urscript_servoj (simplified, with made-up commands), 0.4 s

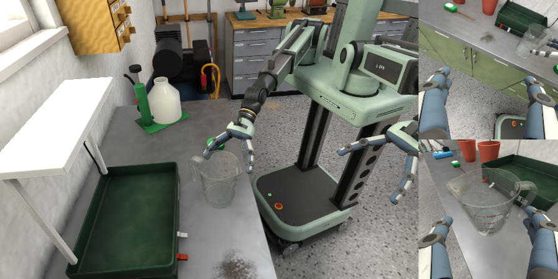R joints -35 82 128 8 -22 81, 658 278 1007, 68 54 -50, 63 -78 1, 126, tips 0 -73 145, 12 72 146, -12 72 146. L joints 64 99 8 44 -80 33, 416 540 1101, 74 -4 -68, 7 -99 14, 126, tips 0 75 145, 12 -74 147, -12 -74 147. Torso joints 691. Camera 896 791 1537, -27 -74 -62, -93 37 -4
right: servoj([-0.6181, 1.4384, 0.128, 0.1345, -0.3897, 1.4115])
right: rq_move(0)
right: set_thumb([0.000, -0.073, 0.145])
right: set_index([0.012, 0.072, 0.146])
right: set_middle([-0.012, 0.072, 0.146])
left: servoj([1.1140, 1.7257, 0.008, 0.7613, -1.3905, 0.5822])
left: rq_move(0)
left: set_thumb([0.000, 0.075, 0.145])
left: set_index([0.012, -0.074, 0.147])
left: set_middle([-0.012, -0.074, 0.147])
set_torso([0.691])

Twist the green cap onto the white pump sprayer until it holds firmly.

right: servoj([-0.6161, 1.4545, 0.108, 0.1331, -0.4066, 1.4127])
right: set_thumb([0.000, -0.074, 0.145])
